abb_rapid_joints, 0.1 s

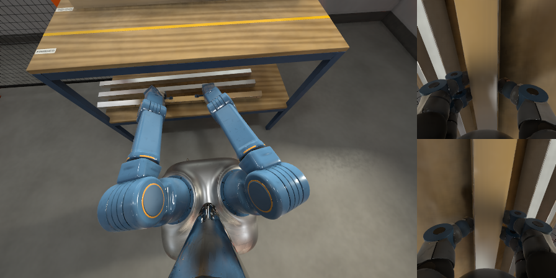R joints -13 106 -41 32 24 23 7, 689 -65 49, 44 -1 -90, 90 -1 44, 35, tips 0 -28 115, 16 29 116, -15 30 116. L joints 4 103 -56 32 -113 -29 141, 693 260 48, 44 -1 -90, -90 1 -44, 35, tips 0 27 115, 16 -31 116, -15 -31 116. Torso joints 5. Camera 38 -5 894, 36 -4 -93, -10 -100 0
T_ROB_R: MoveAbsJ [-12.8,106.4,-41.5,32.5,23.9,23.0,7.2], vmax, fine, tool0;
T_ROB_R: g_MoveTo 35.1;
T_ROB_R: Set_thumb [0.0,-28.2,114.8];
T_ROB_R: Set_index [15.8,29.4,116.2];
T_ROB_R: Set_middle [-14.6,29.5,116.2];
T_ROB_L: MoveAbsJ [3.6,102.7,-55.8,32.2,-113.5,-29.3,140.9], vmax, fine, tool0;
T_ROB_L: g_MoveTo 35.0;
T_ROB_L: Set_thumb [0.0,26.7,114.7];
T_ROB_L: Set_index [15.8,-30.9,116.3];
T_ROB_L: Set_middle [-14.6,-30.9,116.3];
Set_torso [5.4];

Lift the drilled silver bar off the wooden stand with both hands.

T_ROB_R: MoveAbsJ [-14.6,103.1,-39.7,38.1,24.2,21.0,5.3], vmax, fine, tool0;
T_ROB_R: g_MoveTo 20.1;
T_ROB_R: Set_thumb [0.0,-9.4,104.8];
T_ROB_R: Set_index [15.3,15.0,109.9];
T_ROB_R: Set_middle [-15.0,16.3,111.4];
T_ROB_L: MoveAbsJ [1.3,99.7,-53.8,37.7,-112.0,-28.4,136.9], vmax, fine, tool0;
T_ROB_L: g_MoveTo 20.0;
T_ROB_L: Set_thumb [0.0,7.9,104.6];
T_ROB_L: Set_index [15.3,-16.8,111.2];
T_ROB_L: Set_middle [-15.1,-16.8,111.2];
